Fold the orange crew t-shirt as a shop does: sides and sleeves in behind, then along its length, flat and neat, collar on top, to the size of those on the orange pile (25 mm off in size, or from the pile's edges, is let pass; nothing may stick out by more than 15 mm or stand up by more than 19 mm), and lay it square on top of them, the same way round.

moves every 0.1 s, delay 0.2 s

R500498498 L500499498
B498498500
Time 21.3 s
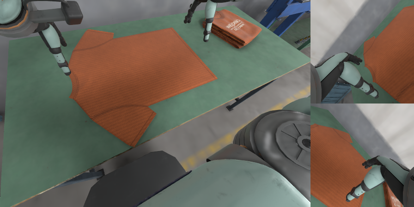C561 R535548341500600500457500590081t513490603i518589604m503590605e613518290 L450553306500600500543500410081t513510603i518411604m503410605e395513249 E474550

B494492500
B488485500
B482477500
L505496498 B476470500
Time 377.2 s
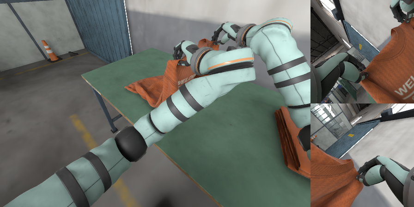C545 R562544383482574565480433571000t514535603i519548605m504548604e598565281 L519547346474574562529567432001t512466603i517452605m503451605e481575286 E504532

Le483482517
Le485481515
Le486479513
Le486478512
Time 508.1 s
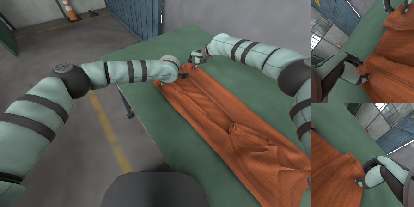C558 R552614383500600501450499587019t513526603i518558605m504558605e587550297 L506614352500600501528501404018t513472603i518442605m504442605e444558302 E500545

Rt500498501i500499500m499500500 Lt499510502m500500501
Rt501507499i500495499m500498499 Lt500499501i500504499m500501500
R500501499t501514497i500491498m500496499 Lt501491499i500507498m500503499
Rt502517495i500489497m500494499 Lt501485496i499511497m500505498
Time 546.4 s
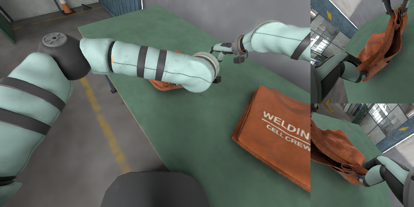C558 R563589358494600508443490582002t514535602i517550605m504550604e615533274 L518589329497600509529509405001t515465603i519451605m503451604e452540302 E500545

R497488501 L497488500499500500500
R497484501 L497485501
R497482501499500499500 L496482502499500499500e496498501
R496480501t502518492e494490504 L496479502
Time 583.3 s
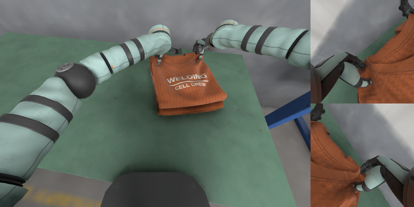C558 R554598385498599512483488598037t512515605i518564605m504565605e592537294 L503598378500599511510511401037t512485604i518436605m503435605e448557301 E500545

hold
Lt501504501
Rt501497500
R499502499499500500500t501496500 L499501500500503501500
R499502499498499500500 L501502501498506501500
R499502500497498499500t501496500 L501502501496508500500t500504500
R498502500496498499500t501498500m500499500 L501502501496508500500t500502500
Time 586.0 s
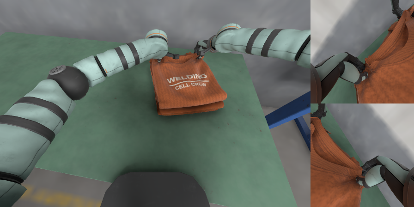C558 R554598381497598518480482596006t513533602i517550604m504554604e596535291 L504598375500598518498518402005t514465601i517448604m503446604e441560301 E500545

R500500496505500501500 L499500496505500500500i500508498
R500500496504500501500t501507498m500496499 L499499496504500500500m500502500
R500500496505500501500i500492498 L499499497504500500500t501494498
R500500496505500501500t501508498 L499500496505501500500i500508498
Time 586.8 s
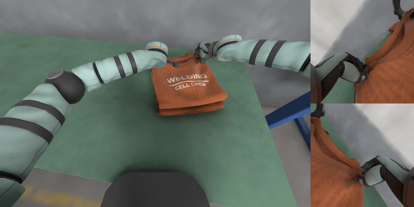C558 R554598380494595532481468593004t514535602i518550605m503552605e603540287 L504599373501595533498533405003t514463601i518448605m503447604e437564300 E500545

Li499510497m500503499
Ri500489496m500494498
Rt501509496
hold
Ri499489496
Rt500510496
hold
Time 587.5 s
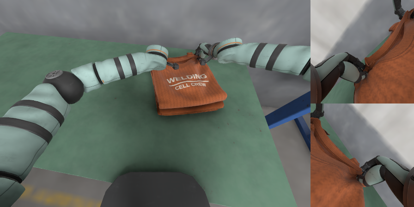C558 R555598380493594533481467592003t514535602i518550605m503551605e604541286 L504599373501594534498534406003t514463602i517448605m503448604e437563300 E500545

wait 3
R499500499498500499500 L499499499498500500500
R499499499496500499500 L499498499495500500500
R499497500495500499500 L499496500494499500500
R499496500495500498500e489488506 L499494500495499500500
R499494500495500498500e489488506 L499493500495500500500
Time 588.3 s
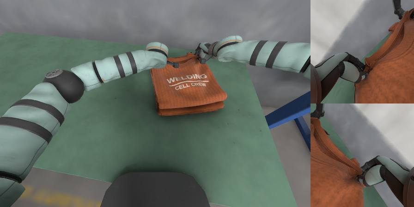C558 R555598380494596527481472594003t514535603i518550605m503551605e602539287 L504598373500596528498528404002t513463602i517448605m503448604e438562300 E500545

R499492499495500499500e490488505 L498492500495500500500
R499492499495500499500e491492505 L498492500495499500500
R498490500495500499500e490494506 L498491500495499500500
R498491501495501499500e490495505 L499490500495500500500i500509497
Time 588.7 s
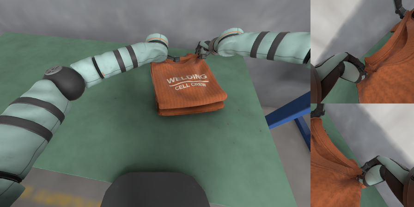C558 R555596380496598521480479596002t514535603i518549605m503550605e599533289 L504596374500598521499521402002t513463601i517449605m503449604e439559301 E500545

R499491500496500499500e490495506 L499490500495499500500t501492497
R499491500496500498500 L498492500495499500500
R498492500495500498500 L498492500495499500500m500502500
R498493500495500499500 L499492500495500500500
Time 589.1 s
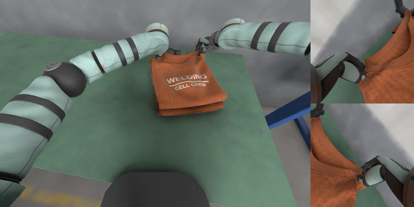C558 R554593381498599514480486597002t514535603i518549605m503550605e596530290 L504593374500599513500513401001t513463602i517450605m503449604e442556301 E500545

R499493500495500499500 L499494500495500500500
R499495499495500499500 L499495499495499500500i500509497
R499497499496500499500 L499496499496499499500t501491497
R499497499498500499500 Lm501502499
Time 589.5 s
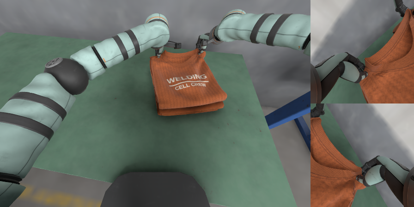C558 R554591381499600506480494598002t514535603i518549605m503550604e593530291 L504591374500600505501505400001t513464602i518450605m503450604e444554302 E500545

L499498499499500500500
R499498498 Li499510497
hold
Lt501491496
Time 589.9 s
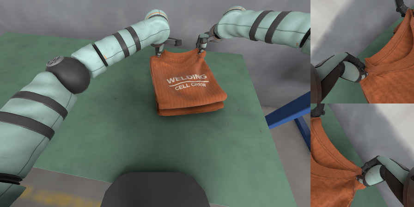C558 R554591381500600504480496598002t514535603i518549605m503550604e592530292 L504590374500600503501503400001t514463602i518450605m504450604e445553302 E500545

Lt501490496m500503499
hold
hold
Li499510496
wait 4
R499500498 L498500498
R499501498 L498501498
R499503499499500500500 L499504499
R499505499 L499506499
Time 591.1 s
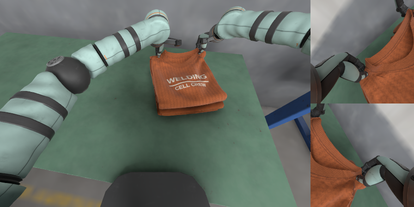C558 R554591381500600504480496598002t514535603i518549605m503550604e592530292 L503591374500600503501503400001t513464603i518450605m504451604e445554302 E500545

R499507499 L499507499
R499507499 L499507499
R499507499 L499507499
R499506499 L499506499
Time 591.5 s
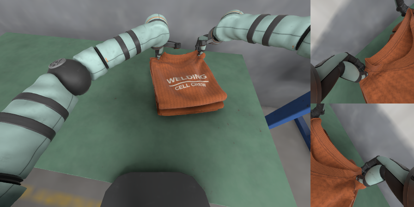C558 R554594381500600503480497598002t514535603i518549605m503550604e592532293 L503594375500600503501503400001t513464603i517450605m504451604e446555301 E500545

R499504499 L499505499
R499503499 L499503499
R499501500t500506498i500493498m501498499 L499501500t501494498i500507497m500501500
Rt499498500i500499499m500501500 L499500500t500503500i500502499m499498501
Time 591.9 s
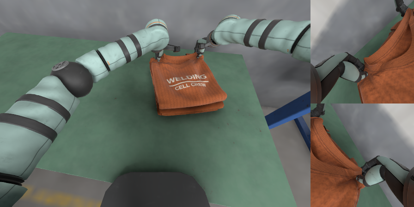C558 R554597382499600503480497598002t514535603i518549605m503550604e591534293 L504597375500600503501503400000t513464603i517450605m504451604e446557301 E500545

R499499500499500500500t499490502i500505501m500505501 L499499501t499511502i500496500m499494502
R499499501t499491502i500504501m500503501 L499499501i500498500m499496501
R499499502t499487501i500508500m500506500 L499499501t499515502i500493501m500493501
R499498502t499492501i500503500m500502500 L499499501499500500500t500510501i500497500m500498500
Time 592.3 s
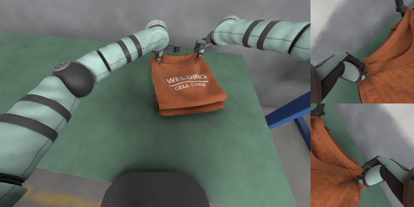C558 R554598382499600502480498598009t513530604i518551605m503552605e590534294 L504598376500600503501503400008t513469603i518449605m503448605e447557301 E500545

R499498501t499488500i500506500m500505500 L499498501t500513500i500494500m500495500
R499499501t500492500i500502500m500502500 L499498502t500508500i500499500m500499500
R499499502499500500500t500489500i500505500m500505500 L499498502t500511500i500495500m500495500
R498498502t500494500i500502500m500502500 L499498502500500500500i500497500
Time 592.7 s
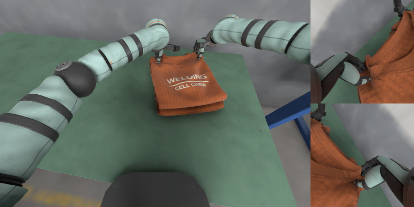C558 R554598384499600502480498598024t512520604i518557606m503556605e589535294 L503598377500600502501502400025t513481604i518443605m503444605e449556301 E500545

R498498502t500492500i500505500m500505500 L499498502t500509500i500494500m500494500
R499498502 L499498501i500496500
R499498501500500499500t500493499i500505500m500506500 L499498501499500500500t500506499i500495500m500495500
R498498501m500504500 L499498501i500496500m500496500
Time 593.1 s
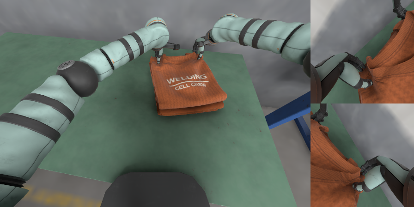C558 R554598385499600501480499598036t512512604i518561605m503561605e587537295 L503598379500600502501502400038t512489604i518438605m503439605e451555301 E500545

R498498501t500494499i500505500m500505500 L498499501t501504499i500496500m500496500
R498498500499500500500t500495500i500505500m500504500 L498499500t501505500i500495500m500495500
R498498499t500496500m500504500 L499498500t501503500
R498498499i500503500
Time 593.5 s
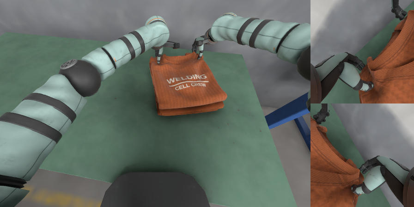C558 R553598386500600500480500598048t513506603i518567605m503567605e585537296 L503598380500600500501500400049t513494603i518433605m503433605e452555301 E500545

R498496498503500500500t500499501 L500495498503501500500t500500501
R498492497507499501500t500501501 L501492497506501500500t500499501
R499488497508499502500t500502501 L501489497507501500500t500496501
R499487497508499502500t500504500 L501488497508502499500
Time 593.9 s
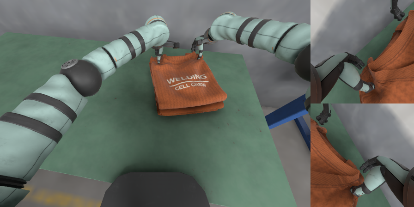C558 R553597387500600503480497598053t512504604i518569605m503569605e587536295 L504597380499600504500504400053t513496604i518430605m503431605e451555301 E500545

R498489497507500501500t500504500e505493496 L502489497508502499500t500496500
R497492496507499501500t500502500e504493497 L502492497507501500500
R497494496507498502500t500503500i500498500m500499500 L504495497506502500500t500497500i500503500m500501500
R498497496506498502500t501507500i500495500m500497500 L505497498506503500500t500493500i500506500m500503500
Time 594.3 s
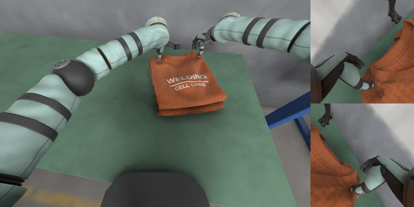C558 R552592386497599516479484596049t512508604i518570605m503569605e591532293 L505592380500599516498516401049t513492605i518430605m503430605e447555301 E500545

R498499497505498501500t500503500i500499500m500499500 L505498498506502499500t499499500i500501500m500501500
R497499497505498501500t500501500 L504499497505502499500e499500500
R496499497505498501500t500498500m500501500 L503499497505502500500i500497500
R497499496505498501500 L502498498505502500500t500501500
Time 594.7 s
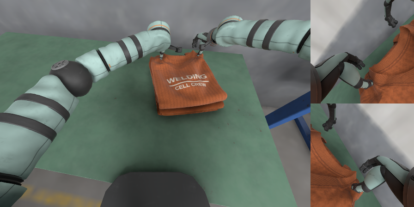C558 R551592386494597524476476594043t513512604i518567606m503568605e594532291 L508592380501597525494525403044t513489605i518433605m503432605e445556301 E500545

R498500497503498501500 L501500498503502500500
R498501498 L500501498502501499500
R498503498501500500500 L499503499
R498504498 L499505499
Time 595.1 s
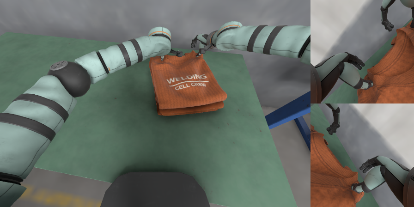C558 R551593386492596528474471592046t513510604i518568605m503568605e595533291 L509593380502595530492530405046t512490605i518432605m503432605e444557301 E500545

R499505498 L500505498
R499505498 L500504498501500500500
R499504498501500501500 L499504498
R498502498 L499503498
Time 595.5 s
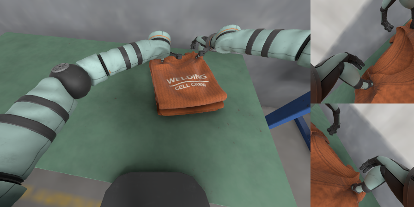C558 R551595386492595529474470592046t513510604i518568605m503568605e596535291 L509595380503595530492531405045t513490605i518432605m503432605e444558301 E500545

Lt500501500
R499500498t500499500
hold
Lt500502500
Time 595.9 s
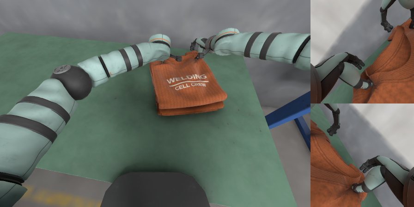C558 R550596386491595529474469592045t512511604i518568605m503568605e596537291 L509596380503595531492531405045t513489604i518432605m503432605e444559301 E500545

R499499499501500500500 Lt500499500i500502500m500502500
R499498498504497501500t501498500 L499499499502503500500t500496500i500503500
R499498496508495502500 L499499498503507500500t500498500i500502500
R499497496510494503500t501498500 L500499497502509499500t500497500i500502500
R499497496510493503500t501500500 L500499496502509499500t500493499i500505499m500503499
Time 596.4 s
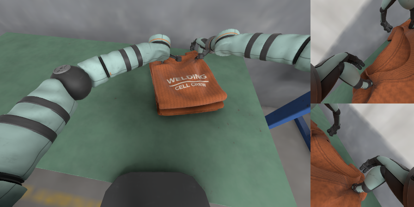C558 R550596386489594533472466590045t512511604i518568605m503568605e599539290 L509596380503595532489532406042t513487604i518433605m503433605e442559301 E500545

R499498496507495502500t500505500i500497500m500498500 L500500496502509499500t500501500i500501500m500501500
R500499497503497501500t500502500i500498500 L499500496502510499500t500496500i500503500m500502500
R499499497502497501500t500503500m500499500 L499499496502510499500t500500501
R499499497t501508499i500495499m500497499 L499500495502510499500t500497500i500504500m500505500
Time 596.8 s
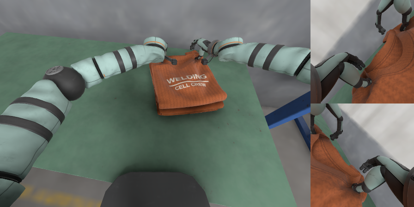C558 R550595385484589542467455583042t513513604i518567606m503568605e603544287 L510596379509594534476535409036t513484604i518436605m503435605e437560301 E500545

R500500497501498500500t500499500i500499500m500499500 L499500496501510500500t500498500i500504500
R500500497501498500500t501504500i500496500m500498500 L499500497500509500500i500504500m500505500
R500500497t500500501i500499501 L500500499496506501500t500499500i500501500m501500500
R500500497500499500500t500503500i500495500m500495500 L500500500492502503500t500492499i500505499m500502500
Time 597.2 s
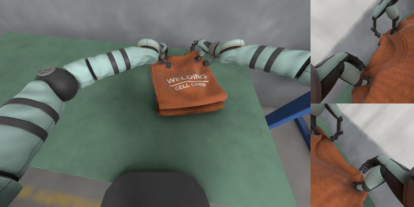C558 R550596384481588543464453581036t513517604i518564605m503566605e604545286 L510597377515593534462537415026t513479604i518441605m503440605e433560301 E500545

R500500497 L500500501490500505500t501487497i500509498m500504499e516486503
R500500497t500503500i500495499m500495500 L500500501491500505500t501486497i500509498
R500501497m500495501 L500499499495500502500t501489496i500508498m500505498
R500500497i500497500m500499500 L499499498t500493498i500505499m500504499
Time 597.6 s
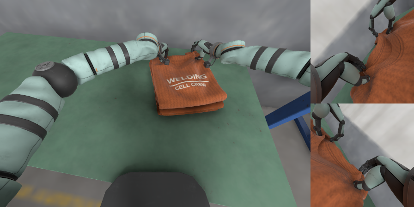C558 R551596383481588543463453580028t513520604i518560605m503561605e605545286 L510598378510597522459525412014t513471603i518447604m503442605e438555302 E500545

R500500497t500508498i499493499m500497499 L498499497501500499500i499504499m500504499
R500500496t501514496i499489497m500495498 L498499496502500499500t500496499m500503500
R500501496i499490497 L498499496i499504499m500503500
R500501497i500493498m500496499 L498499496502500499500t501496499
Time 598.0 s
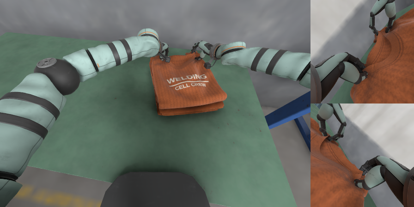C558 R551597382481588543463453580018t513526603i518554605m503558605e606546285 L510598377510597520458523412002t514464601i517451603m503447603e437555302 E500545

R500500497499500500500t500505499i500496500m500497500 L498499496503500499500t501496499i500505499m500503500
R500499496 L497499495504500498500t501495499i500506499
R500500496t500505499i500496499m500497500 L497499495505500498500i500506498
Rt501506498i500494498m500497499 L497500496505500498500t501494498i500507498m500502500
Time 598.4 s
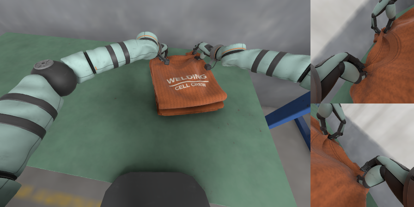C558 R551598381481589542463454581003t514535601i517548603m503553604e606546284 L510598376511596524459527413000t514463601i517451604m503449604e434556301 E500545

R499500498m500497499 L498500496505500497500t501493498m500503500
Rt501506498i500493498m500497499 L498500497504500497500i500508498
R499499498 L499499498
Rt500507498 L499498498501500500500t501492497i499509497m501502499
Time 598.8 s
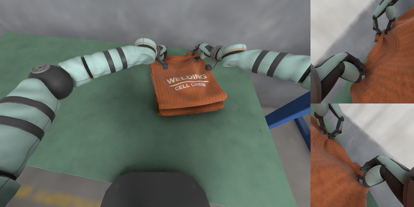C558 R552598381481589542463454581001t514535601i517548604m503550603e606547284 L509599375515594531460535415000t514462602i518451604m503452604e430560300 E500545

Rm500498500 Li499509497
Ri499493497
Rt500508497i499492497m500497500 Lm500501500
hold
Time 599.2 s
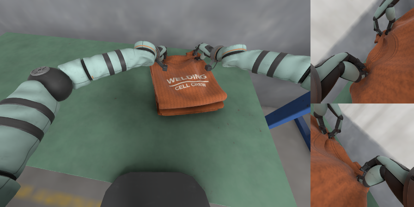C558 R552598380481589542463454581000t513535602i517548604m503548604e607547284 L509598375515593532460536416000t513462602i518451605m504454603e430560300 E500545

Li500510496
Ri500491497 Lt501491497m500501500
Rt501509497
hold
Rm500498499 Lt501491496m500501500
R499499499500500499500i500490497
hold
Rt501509496 L499499499i498511496
Rt501510496m501498499
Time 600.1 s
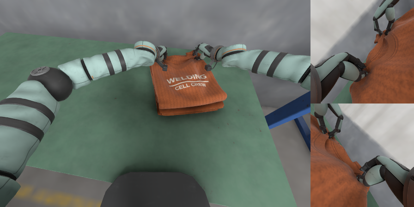C558 R552598381481589542463454581000t514536602i519547605m503547603e606547284 L509598375515593532460536416000t514462602i519451605m504455603e430560300 E500545

Ri498490496m501498500
hold
R499499498499500500500
R499498499497501499500m500498499 L499498499498499500500
R499497500496502498500 L499496499497498501500
R498495500495501498500 L500495500497498502500
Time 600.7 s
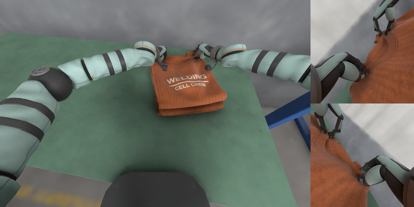C558 R552598380482589541463455581000t513536602i517547605m504546604e606545285 L509599375515594532460535415000t513462602i517452605m504455603e430560300 E500545

R498493500495501498500 L500494500497498502500e508490503
R498492500495502498500 L499492499496498501500
R497492499495502498500e481473509 L499490499496498501500
R497491499494501498500e477469509 L499490500496498502500
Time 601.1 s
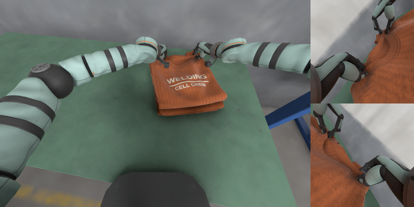C558 R552597381485593534464462585000t513536602i517547605m504546604e602536287 L509597375512595528462530412000t513462602i517452605m504455603e433555301 E500545

R498490500494501498500e475471509 L499490500497498502500
R498492499494501497500e473473509 L500491500497498501500
R498490500496502497500e475477508 L500490501496498501500
R498490500496503498500e487491504 L499490500496498501500
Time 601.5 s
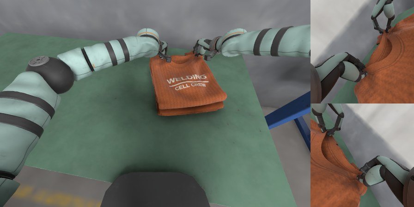C558 R551593381489596525464472589000t513536602i517547605m504546603e592523290 L509593376509597522465523409000t513462602i517452605m504455603e435552302 E500545

R498491499495502498500 L499491499497498502500
R499494498494501498500 L500493499497498502500
R499493499495502498500 L500492500496498501500
R498495499495502498500 L500495499496498501500
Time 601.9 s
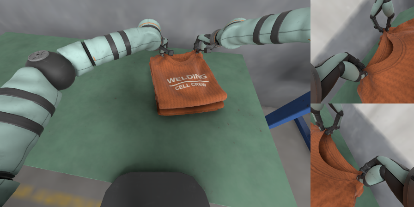C558 R551590382492598519466480592000t513536602i517547605m504546603e590521290 L509590376506598516467517407000t513462602i517452605m504455603e438549302 E500545

R498496498495501498500 L499496499497498501500
hold
hold
hold
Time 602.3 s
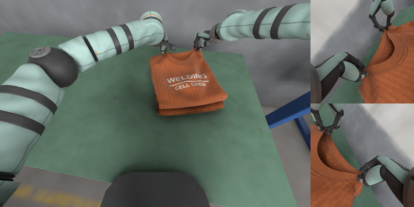C558 R551589382495599513467486593000t513536602i517547605m504546603e589522291 L509589376504599512469513406000t513462602i517452605m504455603e441547302 E500545

hold
R498498499 L499498499
R498498500499501499500 L499498500499500501500
R499498501 L499498501
R499498502 L498498502499499500500
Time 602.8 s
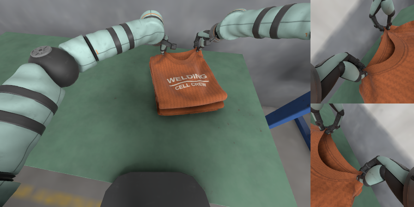C558 R551589382495599512468487594000t513536602i517547605m504546603e589522292 L509589376504599511469512406000t513462602i517452605m504455603e441547302 E500545

R498499502499500500500 L498498502499499500500
R497498503 L498498503
R497498504499501499500 L498498503
R498499504 L498499504499499500500
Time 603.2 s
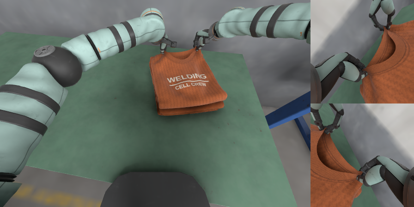C558 R551589384496599511468488594000t513536602i517547605m504546603e587524293 L509589378503599510469510405000t513462602i517452605m504455603e443547302 E500545

R498498505 L498499504
R497498505499500500500 L497498504499500501500
R498499504 L498498504499500501500
R498498504499501499500 L498498504
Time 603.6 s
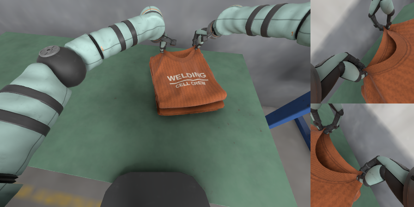C558 R550589387497600509468490594000t513536602i517547605m504546603e585526295 L508589380502600508470508405000t513462602i517452605m504455603e446547302 E500545

R498497505 L497498503500499500500
R498498504 L497498503499499500500
R498499503 L498498502
R498498502499501499500 L499498501
